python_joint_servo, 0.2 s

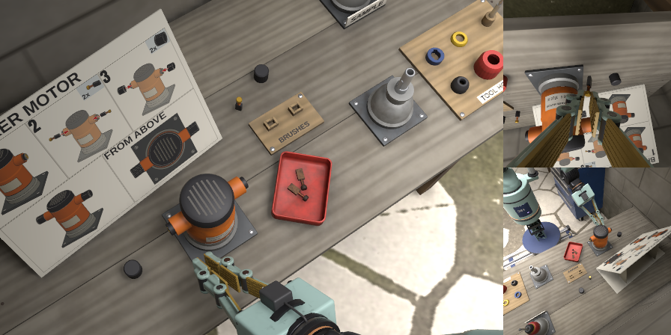R joints -41 40 133 30 -45 18, 701 422 105, 75 18 -63, 2 96 29, 10. Torso joints 148. Base. Camera 536 493 1059, 27 -22 -94, -55 -83 4
arm.servo_j([-0.715, 0.706, 2.327, 0.532, -0.791, 0.309])
arm.gripper.move(0.010)
torso.move(0.148)
base.move(0.000, 0.000, 0.000)

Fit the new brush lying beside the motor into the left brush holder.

arm.servo_j([-0.779, 0.743, 2.287, 0.702, -0.876, 0.516])
arm.gripper.move(0.000)
